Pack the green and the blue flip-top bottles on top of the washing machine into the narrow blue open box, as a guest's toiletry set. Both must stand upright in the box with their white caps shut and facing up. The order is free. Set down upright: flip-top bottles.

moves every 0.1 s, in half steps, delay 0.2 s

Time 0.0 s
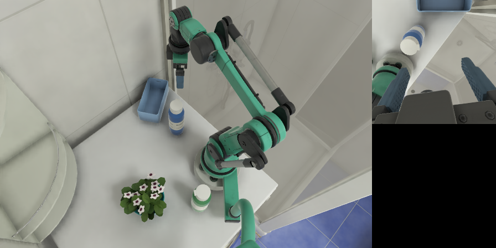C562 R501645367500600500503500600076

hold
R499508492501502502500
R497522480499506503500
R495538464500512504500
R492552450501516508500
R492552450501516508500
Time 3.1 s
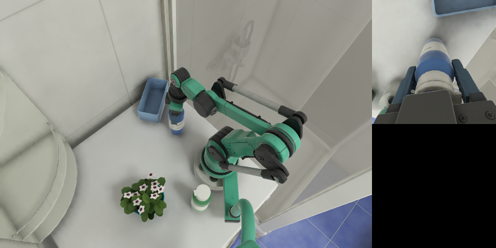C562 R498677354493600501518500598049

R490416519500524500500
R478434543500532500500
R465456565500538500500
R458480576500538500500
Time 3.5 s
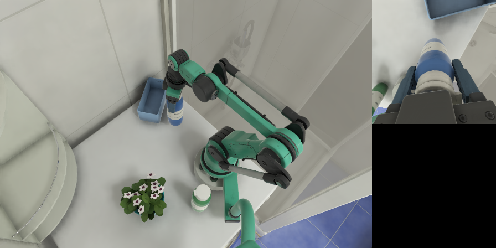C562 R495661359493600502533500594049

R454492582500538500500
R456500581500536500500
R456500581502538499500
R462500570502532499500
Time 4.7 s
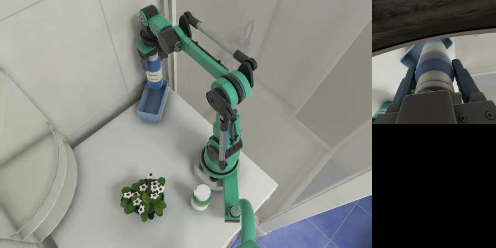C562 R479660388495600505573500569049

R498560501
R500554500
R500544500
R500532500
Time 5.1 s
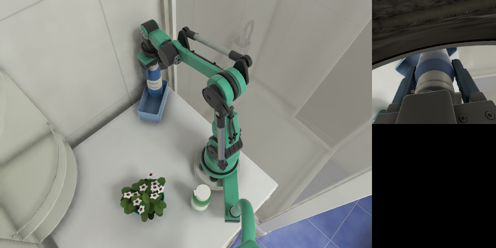C562 R479673388495600505573500569049

R500522500500500500527
R500510500
R500502500
hold
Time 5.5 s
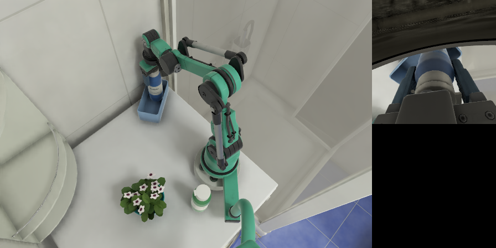C562 R479678388495600505573500569060

hold
hold
R510476486496494495500
R518452469490488491500
R525436448489480487500
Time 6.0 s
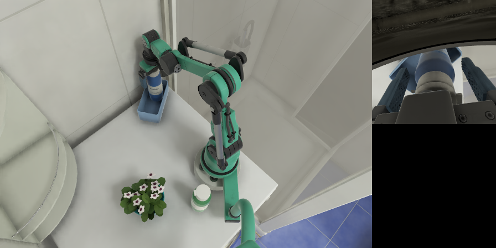C562 R479677388495600505572500569076

R529432429488476485500
R526440411487474483500
R522456400487474482500
R517472393489474483500
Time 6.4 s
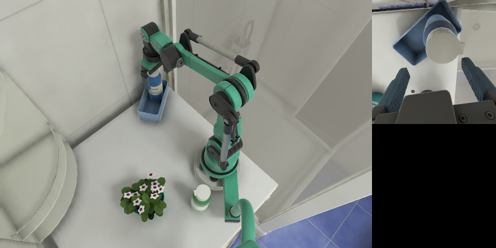C562 R485664375505600497561500579076

R515482387490472485500
R513490388491472486500
R513494388492474486500
R512496386494474485500
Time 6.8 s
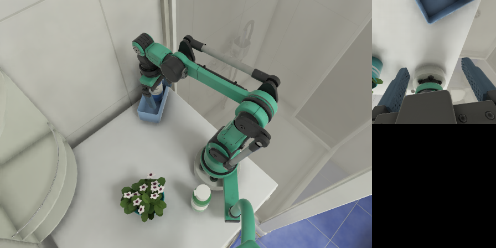C562 R488658352518598492544500590076

R514500390494476485500
R517500388495474487500
R522500389495474487500
R526500389495474487500
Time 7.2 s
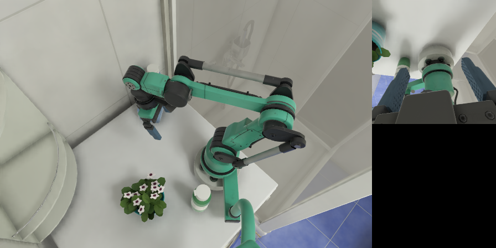C562 R491657328530595493526499597076

R532502394498476488500
R543500398498474488500
R550500402498474490500
R546500418499480492500
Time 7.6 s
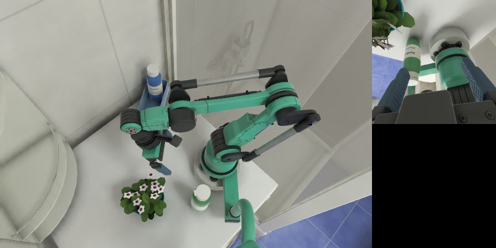C562 R497657305540592499506499600076

R539500438499484492500
R521500466
R508500486
hold
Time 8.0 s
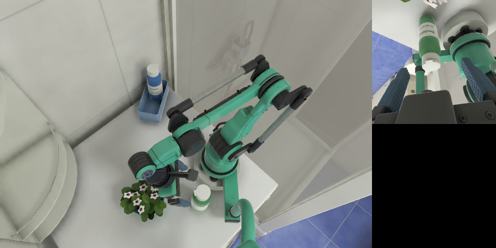C562 R506657290545589505491499600076

hold
R506516500499498498500
R513534499499494498500
R522554502499490498500
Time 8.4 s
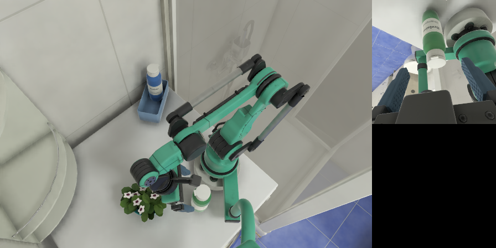C562 R506657289545589504491499600076

R531566503500490500500
R531560503500492500500
R529548504499492498500
R523536504
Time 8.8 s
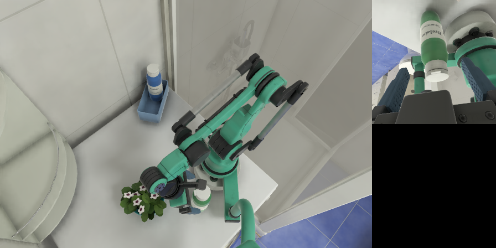C562 R512669289545589507485500599076

R517524504500496500460
R510514503500498500460
R504506500500500500460
R502502499500500500460
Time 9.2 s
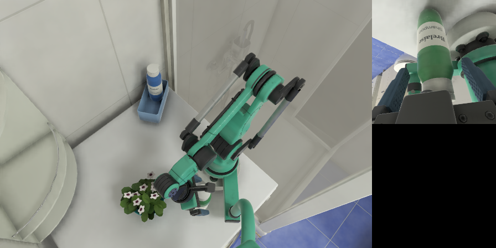C562 R516676290546588509481500598075

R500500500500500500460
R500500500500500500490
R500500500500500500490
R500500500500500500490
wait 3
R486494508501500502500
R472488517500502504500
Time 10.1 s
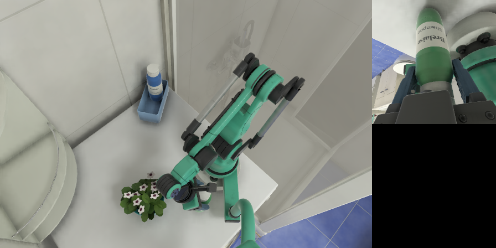C562 R517677290546588509481500598049

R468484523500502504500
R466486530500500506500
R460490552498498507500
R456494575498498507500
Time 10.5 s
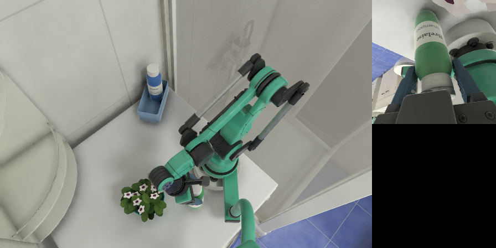C562 R510674295543590508482500598051

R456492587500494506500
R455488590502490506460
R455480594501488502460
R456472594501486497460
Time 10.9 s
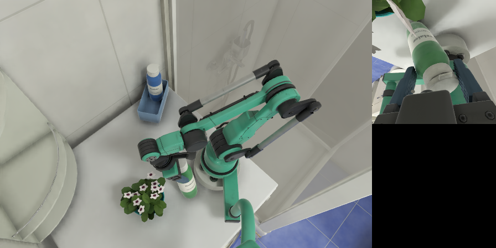C562 R502673310539592508479501598055

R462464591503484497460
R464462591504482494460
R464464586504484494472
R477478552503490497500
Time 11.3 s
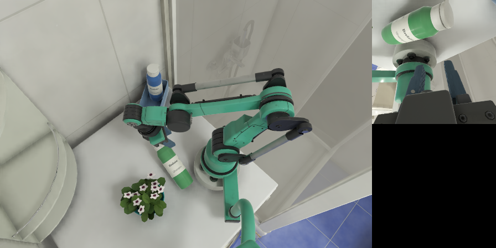C562 R493666330540591512469501595018

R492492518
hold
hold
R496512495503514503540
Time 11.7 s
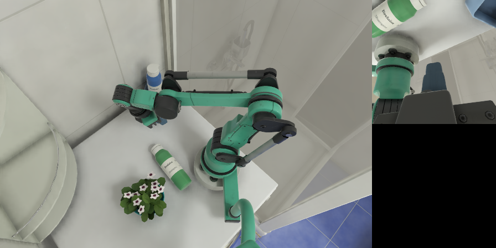C562 R490662339541590516464500593000

R493524488507530508540
R492528486508536510540
R492528486508536510540
R492528484505536509540
